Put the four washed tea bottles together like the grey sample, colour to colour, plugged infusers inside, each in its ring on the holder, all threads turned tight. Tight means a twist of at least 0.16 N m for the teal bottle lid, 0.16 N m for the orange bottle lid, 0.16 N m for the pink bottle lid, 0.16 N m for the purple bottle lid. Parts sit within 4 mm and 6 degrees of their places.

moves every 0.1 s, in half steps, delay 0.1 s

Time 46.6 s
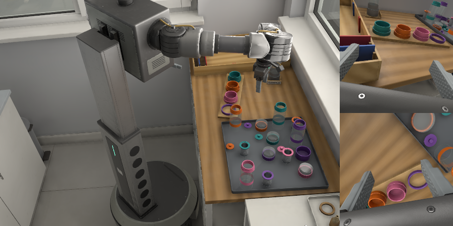C543 R587781588500600500445500417074e582689535 L497801682589517458457500409110e380767689

R550484401500538500500
R550486401500538500500
R550490401500538500500
R550494401498536499500e477490442
R550500401498538499500
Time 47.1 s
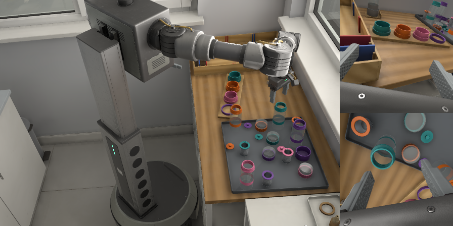C543 R601777560500600501419500442074e575688512 L497801682589517458457500409110e380767689

R550504401500538500500
R550510401500538500500
R550516401500538500500
R549528402498538499500
R545542409498538499500
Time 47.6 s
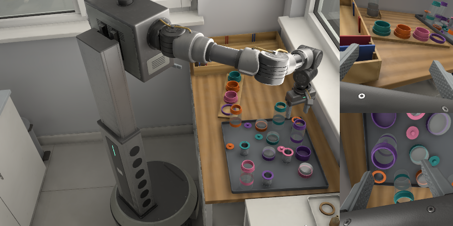C543 R614780533499600501403499474074e570688501 L497801682589517458458500409110e380767689

R536562428499538497500
R528580446499534497500
R516596470500524500500
R506604489500512500500
R500592500e514546540
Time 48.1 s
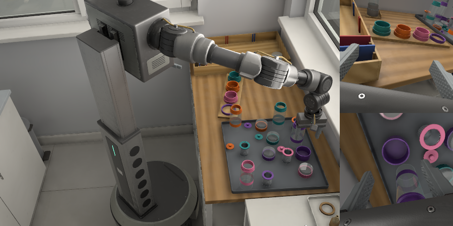C543 R622800518499600500400499503074e571696505 L497801682589517458458500409110e380767689

R499568502
R499536504501500498500
R497512501
hold
hold
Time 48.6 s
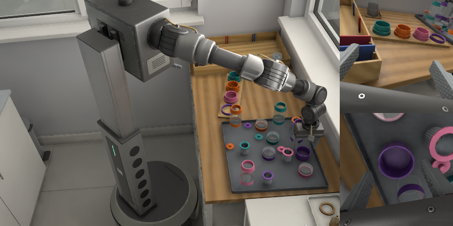C543 R622813518500600500400500503074e573704511 L497801682589517458458500409110e380767689

R500512500
R499526502
R499534502
R499538502
R500534500
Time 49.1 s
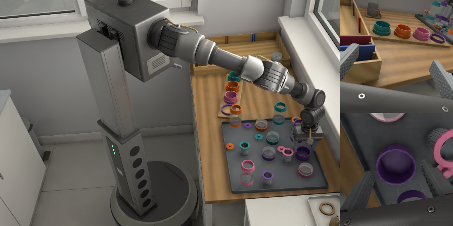C543 R622818518500600500400500503074e573708514 L497801682589517458458500409110e380767689

R500526500
R500514500
hold
hold
R499500497500500500479
hold
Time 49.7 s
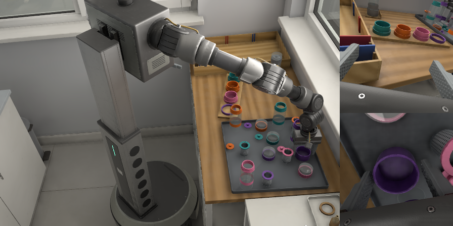C543 R622823519500600500400500503074e573713518 L497801682589517458458500409110e380767689

R500500500
hold
hold
hold
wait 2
R500470500
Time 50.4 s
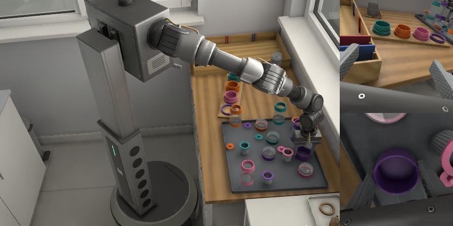C543 R622823518500600500400500503063e573713518 L497801682589517458458500409110e380767689

R500438500
R500412500
R497398501
R496390501
R494388506
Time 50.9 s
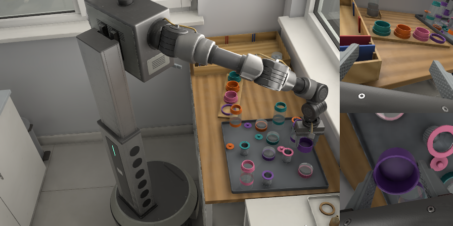C543 R622806518500600500400500503063e572700508 L497801682589517458457500409110e380767689

R483396520
R467404536
R451420553
R440436567
R433454575
